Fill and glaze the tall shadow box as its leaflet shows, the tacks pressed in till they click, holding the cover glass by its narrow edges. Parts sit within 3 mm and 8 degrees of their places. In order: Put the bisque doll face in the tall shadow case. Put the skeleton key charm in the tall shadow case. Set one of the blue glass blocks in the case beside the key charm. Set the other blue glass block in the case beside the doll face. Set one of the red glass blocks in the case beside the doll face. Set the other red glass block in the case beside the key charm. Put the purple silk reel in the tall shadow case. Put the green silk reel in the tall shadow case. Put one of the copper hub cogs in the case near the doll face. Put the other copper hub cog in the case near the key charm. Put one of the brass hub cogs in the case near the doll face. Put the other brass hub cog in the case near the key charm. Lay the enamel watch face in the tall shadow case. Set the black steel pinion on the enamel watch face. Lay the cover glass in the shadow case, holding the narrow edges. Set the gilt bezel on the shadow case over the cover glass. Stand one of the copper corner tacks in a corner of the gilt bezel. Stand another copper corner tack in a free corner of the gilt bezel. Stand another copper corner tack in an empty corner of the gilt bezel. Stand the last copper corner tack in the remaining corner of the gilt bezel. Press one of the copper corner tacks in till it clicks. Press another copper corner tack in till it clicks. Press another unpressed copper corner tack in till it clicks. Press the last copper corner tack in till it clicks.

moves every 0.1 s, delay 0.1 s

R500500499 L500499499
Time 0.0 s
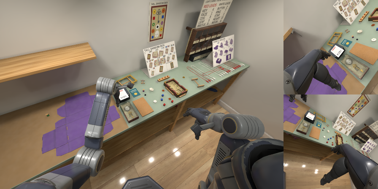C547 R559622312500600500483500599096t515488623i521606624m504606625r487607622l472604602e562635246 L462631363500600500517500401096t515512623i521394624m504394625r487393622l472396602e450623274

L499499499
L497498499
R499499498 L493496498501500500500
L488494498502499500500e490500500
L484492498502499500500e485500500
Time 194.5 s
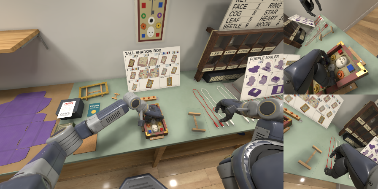C547 R598620325500600500502500600024t515519624i515574625m507543574r490540566l479539559e589625248 L518649333501600502401501483019t517477606i517431608m506456566r490459559l478459553e427608288

L495471500t502483494i503517492m500501504r500500503l501501503
L490468500t502479491i503519490m500500497r500500497l500500498
L476476501500499500500t500504502i499494503m500500502r500500502l500500502e483492500
L461487503500498500500m500500502r500500502l500500502e474498491
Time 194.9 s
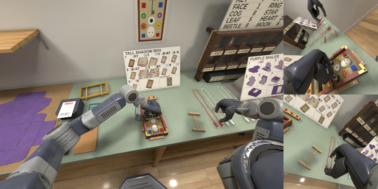C547 R598620325500600500502500600024t515519624i515574625m507543574r490540566l479539559e589625248 L512637333501600502402502482000t518461601i520447601m507457570r491459562l479461556e423604289

L451495505500498500500r499499503l500500502e472503483
L448498505500498499500m500500502r500500502l500500501e473505480
L448500505499497500500e474504479
L448500505499497500500r500501501e477503480
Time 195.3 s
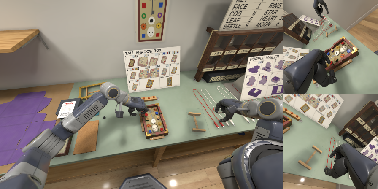C547 R598620325500600500502500600024t515519624i515574625m507543574r490540566l479539559e589625248 L487636336502600502403502478013t517473607i518433608m507457574r490459566l479461559e410606280

L448499506500498500500e479502480
L448500506500498500500e481501482
L447500505499498500500e482499483
L447499505499498500500e484497485
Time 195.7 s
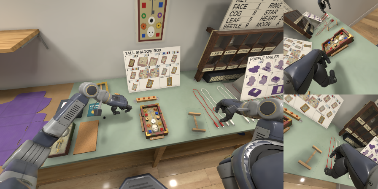C547 R598620325500600500502500600024t515519624i515574625m507543574r490540566l479539559e589625248 L467636338503600501403503475014t517474607i518433608m507457574r490460566l479461559e402607271

L447499506500497500500e486496486
L449502506500497500500e488496488
L458510504e492499490
L469519502500499501500
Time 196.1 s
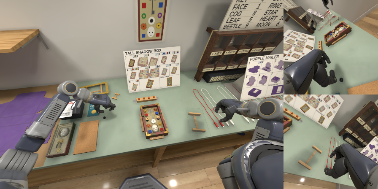C547 R598620325500600500502500600024t515519624i515574625m507543574r490540566l479539559e589625248 L445638341503600501404503472014t517474607i518433608m507457574r490460566l479461559e397606265

L484525501
L495527500
L500520499500500500500
L501510499
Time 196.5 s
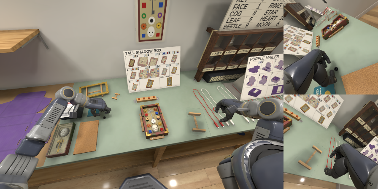C547 R598620325500600500502500600024t515519624i515574625m507543574r490540566l479539559e589625248 L441648341503600501404503471014t517474607i518433608m507457574r490460566l479461559e398610263

L500504499
L500502499
hold
hold
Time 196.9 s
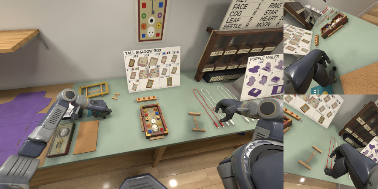C547 R598620325500600500502500600024t515519624i515574625m507543574r490540566l479539559e589625248 L441650341503600501404503471014t517474607i518433608m507457574r490460566l479461559e398610262

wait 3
L500505500
L500511500
L500513499
L500512499500499500500
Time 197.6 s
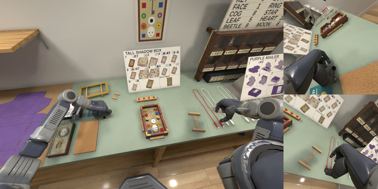C547 R598620325500600500502500600024t515519624i515574625m507543574r490540566l479539559e589625248 L441653342503600501404503471014t517474607i518433608m507457574r490460566l479461559e400611262

L500509499
L500506499
hold
hold
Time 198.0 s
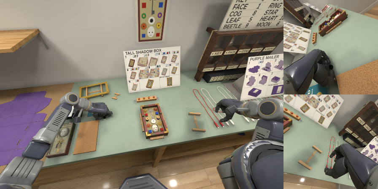C547 R598620325500600500502500600024t515519624i515574625m507543574r490540566l479539559e589625248 L441657342503600501405503470014t517473606i518433608m507457574r490460566l479461559e400612262

Lt500496500i500504500
Lt500495500i500505500
Li500505500
Li500505500
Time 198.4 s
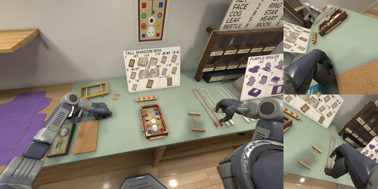C547 R598620325500600500502500600024t515519624i515574625m507543574r490540566l479539559e589625248 L441657342503600501405503470008t517470606i518437608m507457574r490460566l479461559e400612262

Lt500498500i500505500
Li500505500
Lt500501500i500501500
Lt500499499i500502499m500500499r500500499
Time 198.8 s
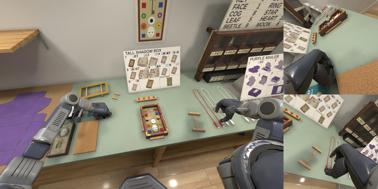C547 R598620325500600500502500600024t515519624i515574625m507543574r490540566l479539559e589625248 L441657342503600501405503470005t517469606i518441608m507457574r490460566l479461559e400612262

L500499499t501497498i501503498m500500497r500500497l500500497
L500495499l501500497
L500489499t501496499i501504498m500500497r500500497e495494502
L500480499t500497499m500500497r500500497l501499498
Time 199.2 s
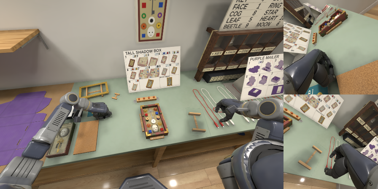C547 R598620325500600500502500600024t515519624i515574625m507543574r490540566l479539559e589625248 L441653342503600501405503470003t518467606i519441608m507457570r490460563l479461556e399611262

L500471499i500505498m500500497l500500498
L503463499m500500497r500500497l500500498
L510462498500501500500m500500497r500499497l500500498
L524473496
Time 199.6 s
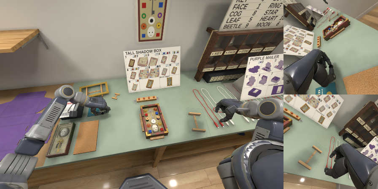C547 R598620325500600500502500600024t515519624i515574625m507543574r490540566l479539559e589625248 L444638341503600501404503471003t518467606i518441608m507457567r490460559l479460554e397607265

L537486495500502500500e504497511
L546495494500502500500i501505498m500499498r500499499l500499499e508499513
L549499493500502500500
L550500493500502500500
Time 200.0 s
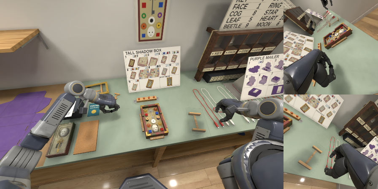C547 R598620325500600500502500600024t515519624i515574625m507543574r490540566l479539559e589625248 L462636339502600501404503473003t518467606i518441608m507456565r490459558l478459553e400607270

L550500493500502500500
L550500493500502500500
L550499493500502499500e518497519
L550499493501502499500e519495520
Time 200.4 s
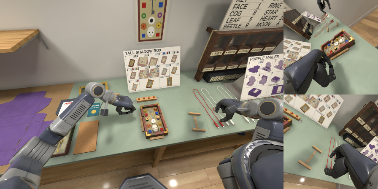C547 R598620325500600500502500600024t515519624i515574625m507543574r490540566l479539559e589625248 L485636337502600500403502477004t518467606i518441608m507456564r490458558l478459553e408607278

L549499493501502500500
L549500493500503500500
L548500494
L544505494500502499500
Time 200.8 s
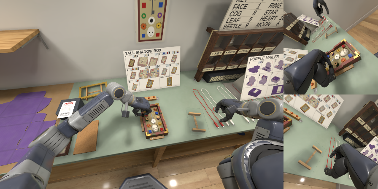C547 R598620325500600500502500600024t515519624i515574625m507543574r490540566l479539559e589625248 L507636334502600500402502480004t518467606i518441608m507456564r490458558l478459553e420605287

L536511494
L521519496e513504502
L506523498e504506497
L499517499
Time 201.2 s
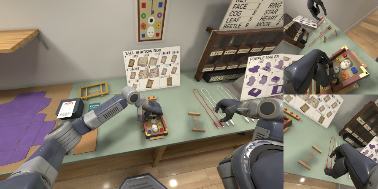C547 R598620325500600500502500600024t515519624i515574625m507543574r490540566l479539559e589625248 L518644333502600500402502481004t518467606i518441608m507456564r490458558l478459553e426606289

L498510499
L499504499
L500501499501500500500
hold
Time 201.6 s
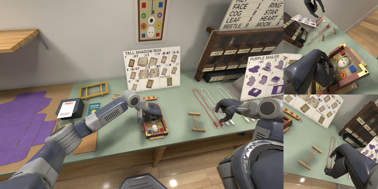C547 R598620325500600500502500600024t515519624i515574625m507543574r490540566l479539559e589625248 L518647333503600501402503481004t518467606i518441608m507456564r490458558l478459553e427607288

hold
hold
Lt499498499i501505497r499499499
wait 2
L499501499500501500500
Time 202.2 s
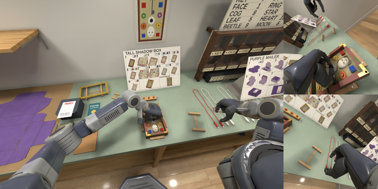C547 R598620325500600500502500600024t515519624i515574625m507543574r490540566l479539559e589625248 L518647333503600501402503481004t518467606i518441608m507456564r490458557l478459552e427607288

L499502499
L499502499500502499500
L499503499
L499503499500502499500
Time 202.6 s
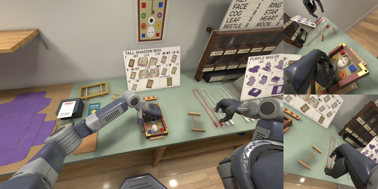C547 R598620325500600500502500600024t515519624i515574625m507543574r490540566l479539559e589625248 L518648333503600501401503484004t518467606i518441608m507456564r490458557l478459552e427608288

L500503498501502499500
L500502498501501499500
L499501499500501499500
hold
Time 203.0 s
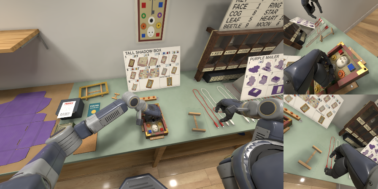C547 R598620325500600500502500600024t515519624i515574625m507543574r490540566l479539559e589625248 L518650333505600501401505486004t518467606i518441608m507456564r490458557l478459552e427609287

hold
Lt500499499i501504498
Li500501500
Lt500501500i500499500
Lt500502500i500498500
